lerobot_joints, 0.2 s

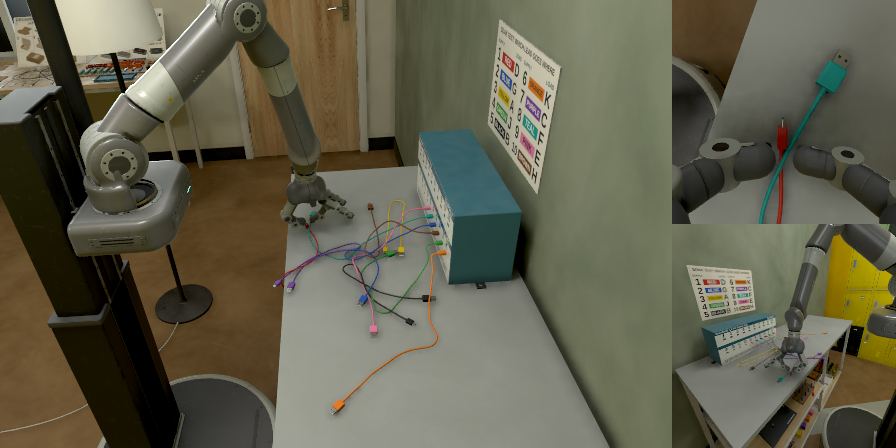R joints -27 47 7 117 24 16 -19, 428 306 25, -5 21 -98, 94 33 2, 12, tips 0 -18 158, 30 125 157, 0 17 160, -30 125 157. Torso joints 890. Base. Camera 510 -1015 893, 0 83 -55, 100 -4 -5
{"j1.pos": -26.5, "j2.pos": 47.1, "j3.pos": 7.3, "j4.pos": 117.2, "j5.pos": 24.3, "j6.pos": 15.8, "j7.pos": -19.3, "grip.pos": 8, "thumb_x.pos": 0.0, "thumb_y.pos": -18.3, "thumb_z.pos": 157.8, "index_x.pos": 30.3, "index_y.pos": 124.8, "index_z.pos": 156.9, "middle_x.pos": 0.0, "middle_y.pos": 16.6, "middle_z.pos": 160.4, "ring_x.pos": -30.3, "ring_y.pos": 124.8, "ring_z.pos": 156.7, "t1.pos": 889.8, "forward.pos": 0.0, "left.pos": 0.0, "turn_left.pos": 0.0}

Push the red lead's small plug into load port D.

{"j1.pos": -27.9, "j2.pos": 48.0, "j3.pos": 6.9, "j4.pos": 116.6, "j5.pos": 24.3, "j6.pos": 15.3, "j7.pos": -18.6, "grip.pos": 7, "thumb_x.pos": 0.0, "thumb_y.pos": -19.0, "thumb_z.pos": 158.1, "index_x.pos": 30.3, "index_y.pos": 124.1, "index_z.pos": 156.8, "middle_x.pos": 0.0, "middle_y.pos": 17.3, "middle_z.pos": 160.6, "ring_x.pos": -30.3, "ring_y.pos": 124.9, "ring_z.pos": 156.6, "t1.pos": 889.8, "forward.pos": 0.3, "left.pos": 0.0, "turn_left.pos": 0.0}
